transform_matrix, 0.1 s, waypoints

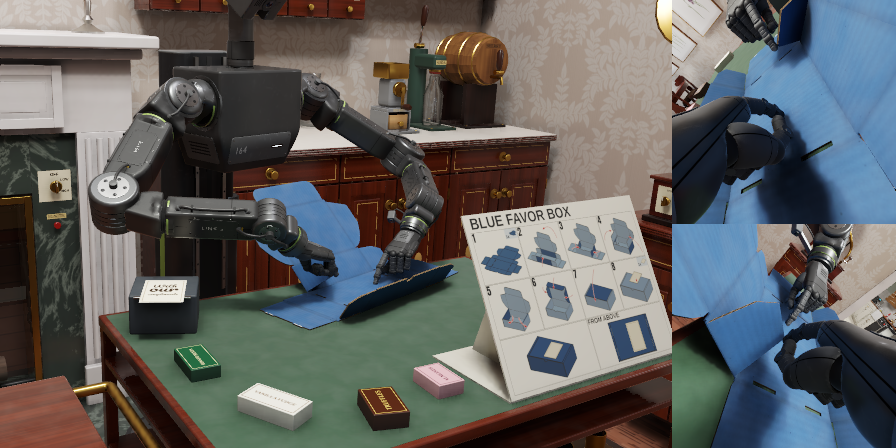R 422 -119 31, 5 19 -98, 24 95 19, 0, tips 28 65 79, 24 93 101, 5 34 53, -8 31 49, -18 32 46. L 460 92 0, 1 -12 -99, -15 98 -13, 0, tips 28 -66 80, 24 -95 101, 5 -33 54, -8 -32 50, -19 -31 45. Base. Camera 1396 -1247 556, -62 75 -26, 76 65 4
right matrix: -0.969 0.244 0.045 0.422 0.249 0.950 0.188 -0.119 0.003 0.193 -0.981 0.031; gripper: 0.000; thumb: 0.028 0.065 0.079; index: 0.024 0.093 0.101; middle: 0.005 0.034 0.053; ring: -0.008 0.031 0.049; little: -0.018 0.032 0.046
left matrix: -0.989 -0.151 0.012 0.460 -0.151 0.981 -0.125 0.092 0.007 -0.125 -0.992 0.000; gripper: 0.000; thumb: 0.028 -0.066 0.080; index: 0.024 -0.095 0.101; middle: 0.005 -0.033 0.054; ring: -0.008 -0.032 0.050; little: -0.019 -0.031 0.045
base: 0.000 0.000 0.000

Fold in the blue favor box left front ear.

right matrix: -0.905 0.417 0.082 0.479 0.424 0.889 0.173 -0.209 -0.001 0.191 -0.982 0.077; thumb: 0.028 0.065 0.080; ring: -0.008 0.032 0.049
left matrix: -0.988 -0.152 0.009 0.460 -0.152 0.984 -0.088 0.094 0.005 -0.089 -0.996 -0.007; thumb: 0.028 -0.066 0.079; index: 0.023 -0.075 0.106; middle: 0.005 -0.034 0.054; ring: -0.009 -0.031 0.051; little: -0.018 -0.031 0.045
base: 0.000 0.000 0.001
